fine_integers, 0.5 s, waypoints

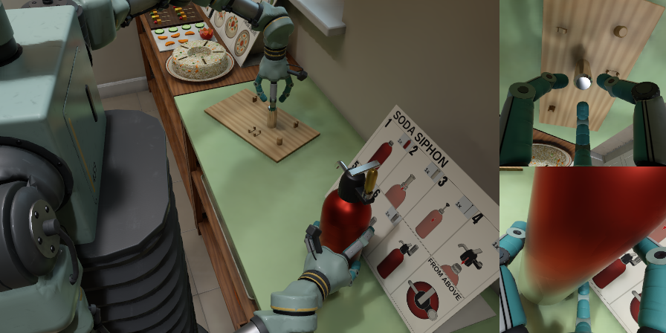R 548 3 100, 70 67 -24, 69 -72 0, 110, tips 0 -77 146, 48 30 148, -47 29 148. L 502 538 105, 0 0 -100, -23 -97 0, 42, tips 0 29 147, 25 -15 147, -25 -15 146. Base. Camera 243 -505 850, 13 71 -69, 98 -18 0
54774,294,10022,-20155,-8068,-15701,10993,0,-7735,14581,4823,2960,14811,-4681,2881,14788,50157,53845,10467,31171,-3696,-41,4229,0,2907,14693,2523,-1500,14656,-2511,-1451,14647,0,0,0

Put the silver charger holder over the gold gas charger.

54762,263,10027,-20169,-8080,-15695,9459,-100,-5551,14985,4906,1559,14784,-4521,1463,14662,50157,53845,7067,31172,-3709,7,4243,0,2959,14599,2527,-1509,14651,-2522,-1453,14642,27,-33,-2
